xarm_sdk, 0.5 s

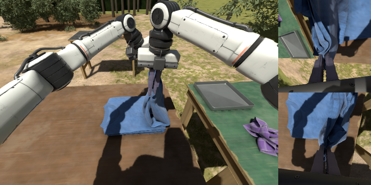R 517 61 1077, -1 6 -100, 26 -96 -6, 7. L 704 83 1073, 32 -43 -85, -9 87 -48, 7. Base. Head 14 40. Camera 152 21 1379, 74 19 -65, 25 -97 0
right.set_servo_cartesian([517.4, 60.5, 1076.7, -176.4, -0.3, 15.1])
right.set_gripper_position(43)
left.set_servo_cartesian([704.0, 82.7, 1072.6, -150.6, 13.6, -166.3])
left.set_gripper_position(44)
base.move(0.0, 0.0, 0.0)
head.move(14.2, 40.2)

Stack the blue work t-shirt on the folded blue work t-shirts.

right.set_servo_cartesian([510.0, 92.6, 1062.7, -172.3, -2.1, 16.5])
right.set_gripper_position(36)
left.set_servo_cartesian([694.4, 129.6, 1060.9, -157.4, 11.0, -164.5])
left.set_gripper_position(40)
base.move(-0.3, 0.0, 0.0)
head.move(14.1, 40.2)
